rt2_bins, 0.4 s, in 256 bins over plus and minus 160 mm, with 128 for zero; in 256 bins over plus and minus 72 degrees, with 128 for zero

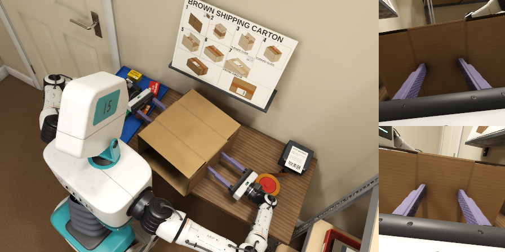R 415 -250 124, 5 100 0, 100 -5 0, 80. L 432 61 112, -5 -100 -1, -100 5 0, 80. Base. Camera -166 -428 1293, 46 27 -84, 62 -78 9

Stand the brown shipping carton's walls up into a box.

0 130 129 157 129 144 128 96 128 127 157 128 145 128 95 128 128 128
